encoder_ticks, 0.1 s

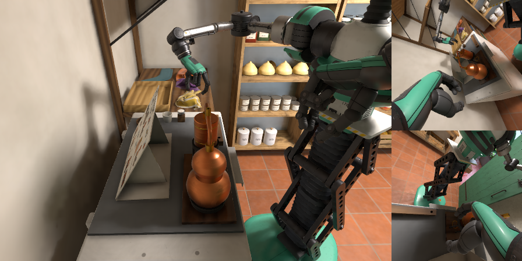R joints 92 79 -94 85 -57 97 65, 377 -417 1135, 10 0 -100, -50 86 -5, 64, tips 15 7 124, 23 86 125, 7 86 125, -10 40 66, -21 39 60. L joints 75 49 -38 85 104 -95 -73, 509 224 1338, 42 -10 -90, 22 98 -1, 22, tips 15 -28 124, 24 -65 125, 7 -65 125, -10 -40 66, -21 -39 60. Torso joints 425. Base. Camera 853 426 1564, -41 -73 -55, -87 49 0
3090,2951,978,3017,1405,3157,2792,64,15,7,124,23,86,125,7,86,125,-10,40,66,-21,39,60,2905,2603,1619,3014,3234,967,1214,22,15,-28,124,24,-65,125,7,-65,125,-10,-40,66,-21,-39,60,425,0,0,2048

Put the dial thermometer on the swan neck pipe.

3057,3004,973,2978,1401,3126,2737,64,15,7,124,23,86,125,6,86,125,-10,40,65,-21,39,60,2905,2603,1619,3014,3234,967,1214,21,15,-28,124,24,-65,125,7,-65,125,-10,-40,65,-21,-39,59,425,0,0,2048
